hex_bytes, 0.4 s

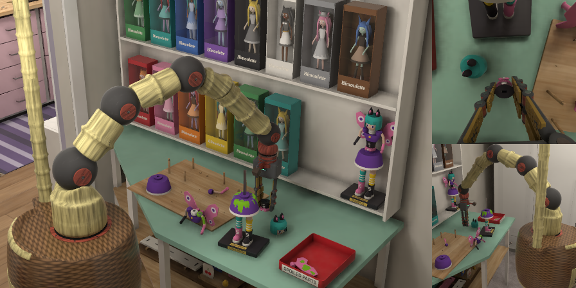R 172 1211 2002, -1 100 -1, -87 0 49, 36. Base. Camera 2064, 0 44 90, 100 1 0

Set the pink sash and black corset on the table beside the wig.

7C08009EA800800800BF7800800800
